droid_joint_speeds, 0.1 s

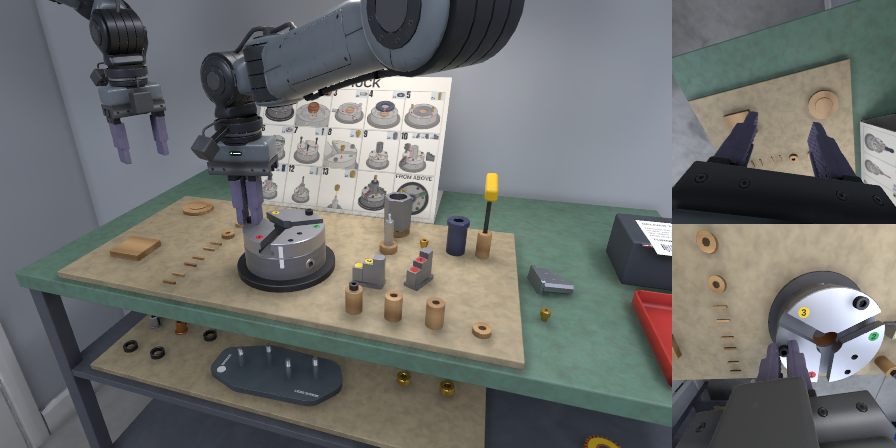R joints 2 2 -55 83 -23 -82 67, 246 62 100, -1 -1 -100, 19 -98 1, 12. L joints 18 56 -50 100 -68 -37 -1, 330 330 159, 0 0 -100, 91 -40 0, 62. Torso joints 787. Base. Camera -302 -285 382, 85 31 -43, 33 -94 -2

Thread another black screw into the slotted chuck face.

[-0.18, -0.05, 0.00, 0.06, 1.12, -0.03, 1.09, 1.00, 0.00, -0.01, 0.00, 0.00, 0.00, 0.00, 0.00, 0.34, 0.000, 0.000, 0.000, 0.00]
